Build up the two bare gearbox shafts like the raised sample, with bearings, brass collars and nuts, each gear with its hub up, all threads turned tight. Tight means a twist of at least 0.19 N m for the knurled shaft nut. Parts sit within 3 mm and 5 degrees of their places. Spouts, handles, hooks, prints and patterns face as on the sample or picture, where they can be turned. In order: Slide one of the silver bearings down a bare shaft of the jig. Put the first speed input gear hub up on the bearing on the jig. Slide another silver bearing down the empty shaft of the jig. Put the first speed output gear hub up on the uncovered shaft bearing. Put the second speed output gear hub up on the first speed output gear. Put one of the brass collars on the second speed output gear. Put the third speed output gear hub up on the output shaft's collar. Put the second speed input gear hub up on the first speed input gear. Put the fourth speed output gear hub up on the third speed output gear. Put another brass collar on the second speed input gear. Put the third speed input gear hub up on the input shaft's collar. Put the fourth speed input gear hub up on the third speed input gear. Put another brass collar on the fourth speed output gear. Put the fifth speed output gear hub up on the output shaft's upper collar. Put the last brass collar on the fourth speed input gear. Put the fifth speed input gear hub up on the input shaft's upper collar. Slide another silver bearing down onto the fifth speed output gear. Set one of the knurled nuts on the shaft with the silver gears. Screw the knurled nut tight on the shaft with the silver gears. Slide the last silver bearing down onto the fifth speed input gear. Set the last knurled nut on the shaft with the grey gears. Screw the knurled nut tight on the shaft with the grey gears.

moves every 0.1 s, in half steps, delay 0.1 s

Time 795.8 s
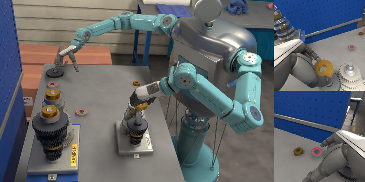C535 R424707582512577438402500481068t515491624i515603624m506544574e505662655 L520666464488591541596500528029t515484624i515425625m506455563e612659442

R430534574496510499500 Lt502479496
R438534566496510499500 Li502521495
R449532554496508499500 Lt503477495i502522494
R466528538496508499500 Lt503476495i502523494
R479524523498508499500
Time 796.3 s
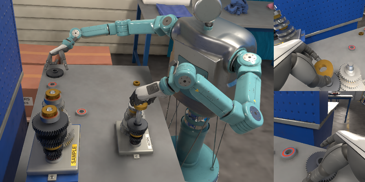C535 R412714596509574434401500487068t515491624i515603624m506544574e501670646 L520666464488591541596500528029t515484624i515426625m506455563e612659442

R491514510
hold
hold
R499500502
hold
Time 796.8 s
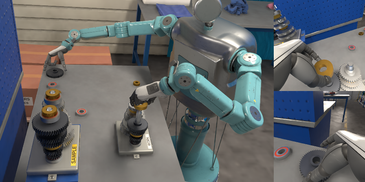C535 R410716597507574434401500490068t515491624i515603624m506544574e501670644 L520666464488591541596500528029t515484624i515426625m506455563e612659442

R500502500 L500500500500502500500
R500514500 L498510499
R498526501t500503501i500494501 L496520499
R498522499t500508501i500492501 L496528499
R500512500t500512500 L500534500
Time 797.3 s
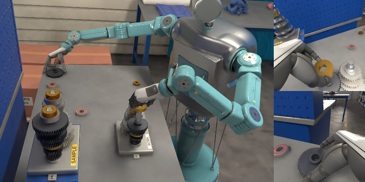C535 R410720597507574433401500489062t515494625i515598625m506544574e500672642 L520670464489591541596500527029t515484624i515426625m506455563e612661443

Rt500505500i500499500 L502534501
Rt500512502i501484502m500500499 L500538500
Rt500527503i501466501m500500497 L498546499
Rt501541501i502454497 L500554500
Rt501542500m500500497 L500544500
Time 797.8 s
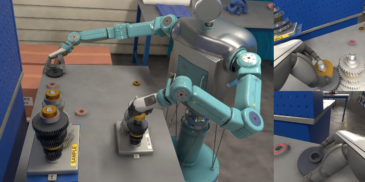C535 R410720597507574433401500490058t515496625i515594626m506544571e500672642 L520683464489591541596500527029t515484624i515426625m506455563e615667443

Rt502544498i503457495m500500497 L500528500t502482497i502517497
Rm500500497 L500512500t501494499i501506499
R500502500500500500500m500500497 L500504500t500501500i500499500
R501498498 Lt500501500i500499500
R501492498500498500500m500500497 Lt500502500i500499500
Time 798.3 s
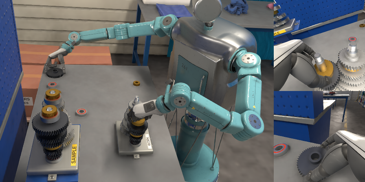C535 R410720597507574434401500490058t515496625i515595626m506544568e501672643 L520685464488591541596500527032t515486624i515424626m506455563e616669444

R501492498 L500502500t500502500i500498500
Rm500500497 Lt500505500i500494500m500501502
Lt500507500i500491500m500501506
Lt500504500i500493500
Rm500501498 Lm500500506
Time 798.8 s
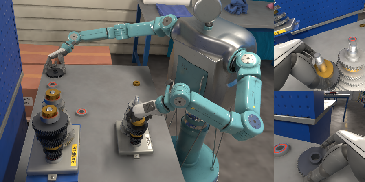C535 R410720597508574434401500489058t514496625i514594626m506544564e501672643 L520686464489591541596500527042t515493624i515415626m506456568e616669444

R501492498 L500498500m500500506
R507480491 L501492496494492498500
R515466483500498500500 L505484491489484495500m500500503
R526456472e510470538 L506466485484478489500
R537450458498498499500e511462543 L503446480482476489500m500500501
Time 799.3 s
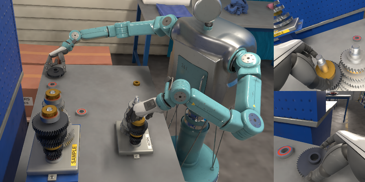C535 R413714593508575434401500488058t513497625i514594626m506545562e502669648 L520682461489594533593498537042t515493624i515415626m506456574e615666443

R547446445498496499500 L502424478480474488500
R558446433 L501410475480474488500t500503500i500496500
R562448428 L497402472480474488500t500509500i500491500
R564450427498498499500 L497402472482476489500t500514500i500486500
R565452425498496499500 L496404470480474488500t500513499i500488499
